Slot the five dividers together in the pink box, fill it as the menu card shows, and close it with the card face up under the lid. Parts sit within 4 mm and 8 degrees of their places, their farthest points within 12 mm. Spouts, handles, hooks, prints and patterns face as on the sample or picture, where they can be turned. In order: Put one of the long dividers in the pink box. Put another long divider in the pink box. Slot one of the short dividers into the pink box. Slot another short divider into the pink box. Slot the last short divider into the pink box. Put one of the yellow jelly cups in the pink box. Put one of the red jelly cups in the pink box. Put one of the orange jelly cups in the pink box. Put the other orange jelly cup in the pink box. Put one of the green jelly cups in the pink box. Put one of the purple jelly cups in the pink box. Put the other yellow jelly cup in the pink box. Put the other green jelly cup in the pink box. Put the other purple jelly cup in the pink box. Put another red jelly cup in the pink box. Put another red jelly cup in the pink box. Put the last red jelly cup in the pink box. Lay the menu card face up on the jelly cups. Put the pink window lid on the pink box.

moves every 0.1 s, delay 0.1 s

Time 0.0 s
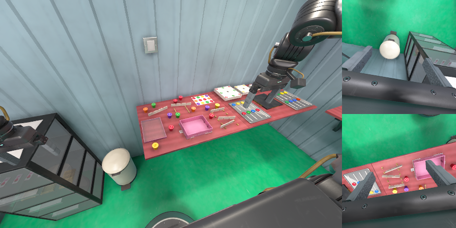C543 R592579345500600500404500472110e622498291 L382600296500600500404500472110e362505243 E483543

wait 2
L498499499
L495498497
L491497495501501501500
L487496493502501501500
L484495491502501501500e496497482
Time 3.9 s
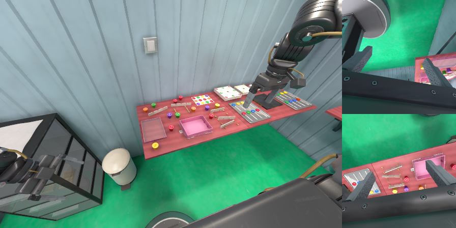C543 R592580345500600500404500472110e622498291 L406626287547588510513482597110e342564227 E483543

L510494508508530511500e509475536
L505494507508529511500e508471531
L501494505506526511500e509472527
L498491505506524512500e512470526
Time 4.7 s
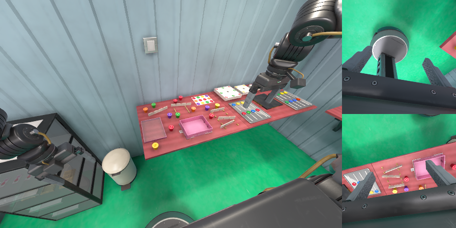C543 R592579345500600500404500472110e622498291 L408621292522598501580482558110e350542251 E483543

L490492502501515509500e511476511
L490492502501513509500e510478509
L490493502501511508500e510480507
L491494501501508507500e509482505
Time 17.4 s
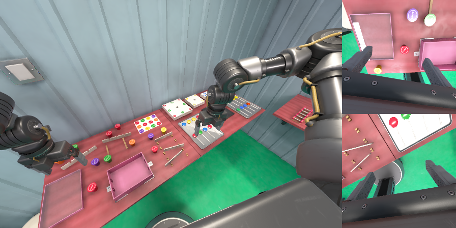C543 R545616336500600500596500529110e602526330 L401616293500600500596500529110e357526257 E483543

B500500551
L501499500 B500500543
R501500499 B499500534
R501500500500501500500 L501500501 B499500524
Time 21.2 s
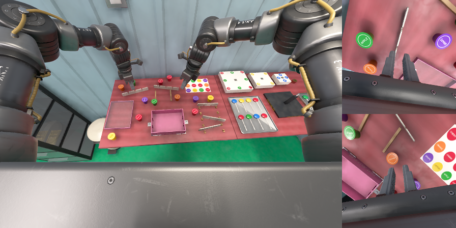C560 R515626366476597502551511586018e576535327 L441637374500600499534499406018e412539326 E500560

R453520534508478505500 L500500500
R460518530508481504500
R472513522506487503500
R482508514504492503500
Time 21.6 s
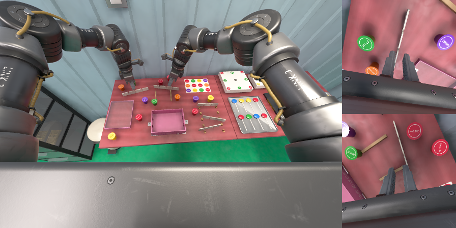C560 R496634380468595504521503598018e554545329 L441637375500600500533500406018e413539327 E500560

R493503507503496502500
hold
hold
R500499501
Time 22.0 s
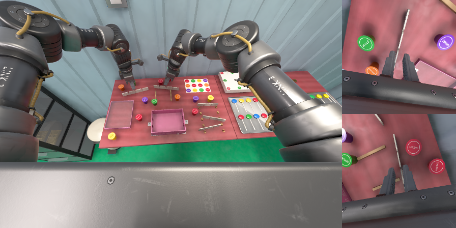C560 R491637383466594505513500599018e548549328 L441637375500600500533500406018e413539327 E500560

hold
hold
hold
R501513500
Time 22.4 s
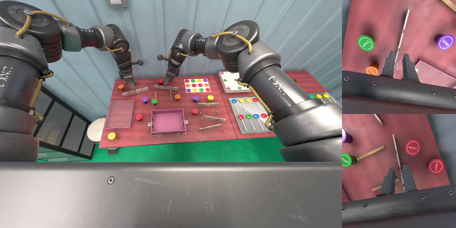C560 R491636384466594505513500599018e548549328 L441637375500600500533500406018e413539327 E500560

R501525500499501499500
R500529500
R499521501500500500482
R500512500
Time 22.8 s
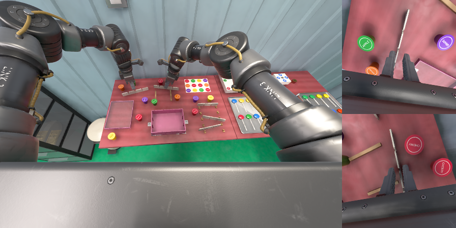C560 R491645384467594504514501599018e545555327 L441637375500600500533500406018e413539327 E500560

hold
hold
hold
hold
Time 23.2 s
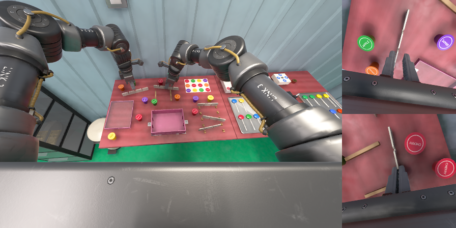C560 R491647384466594505514500599002e544557327 L441637375500600500533500406018e413539327 E500560

R500499500
R500493500
R500486499 L501501500
R500477497
R501472493
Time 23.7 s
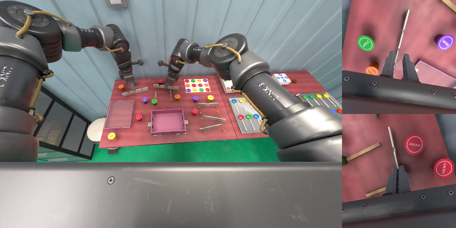C560 R491644384466594505514500599002e545555327 L441637375500600500533500406018e413539327 E500560

R502472482500499500500
R502476469500497500500
R503482455500496500500
R504488444499495500500
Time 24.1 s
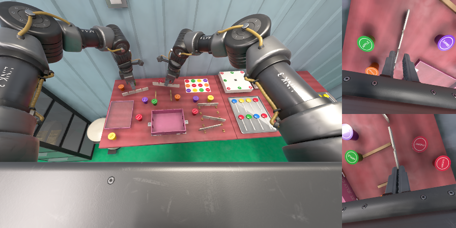C560 R492634377466594505512499599002e554544329 L441637375500600500533500406018e414539327 E500560

R504493436499494500500e534481499
R504496433499494500500e528485498
R504499432499494500500e522490498
R505502433499494500500e515494498
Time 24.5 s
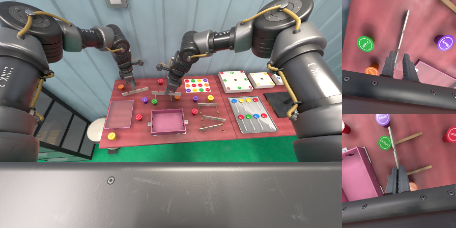C560 R493631354466594503505499600002e567536328 L441637375500600500533500406018e413539327 E500560

R505504432499494500500
R505506433499495500500
R504506441499495500500
R503507451499496500500
